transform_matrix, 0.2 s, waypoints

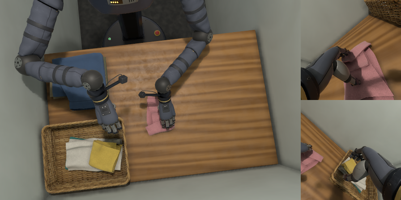R 591 -91 262, 20 4 -98, 96 18 20, 65, tips 15 7 124, 21 87 125, 4 87 125, -13 88 121, -28 90 109. L 600 117 28, 15 1 -99, -99 -5 -15, 96, tips 16 8 123, 21 -106 124, 4 -106 125, -12 -106 122, -27 -103 103. Base. Camera 617 47 1169, -9 1 -100, 13 99 0
right matrix: -0.184 0.962 0.201 0.591 0.983 0.180 0.037 -0.091 -0.001 0.204 -0.979 0.262; gripper: 0.065; thumb: 0.015 0.007 0.124; index: 0.021 0.087 0.125; middle: 0.004 0.087 0.125; ring: -0.013 0.088 0.121; little: -0.028 0.090 0.109
left matrix: 0.051 -0.987 0.151 0.600 -0.999 -0.050 0.010 0.117 -0.002 -0.151 -0.989 0.028; gripper: 0.096; thumb: 0.016 0.008 0.123; index: 0.021 -0.106 0.124; middle: 0.004 -0.106 0.125; ring: -0.012 -0.106 0.122; little: -0.027 -0.103 0.103
base: 0.000 0.000 0.000

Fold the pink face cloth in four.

right matrix: -0.184 0.962 0.201 0.591 0.983 0.180 0.036 -0.091 -0.001 0.204 -0.979 0.262; middle: 0.004 0.088 0.125
left matrix: 0.051 -0.964 0.261 0.598 -0.999 -0.048 0.017 0.117 -0.004 -0.261 -0.965 0.034; index: 0.021 -0.105 0.124; ring: -0.012 -0.107 0.122; little: -0.028 -0.105 0.102
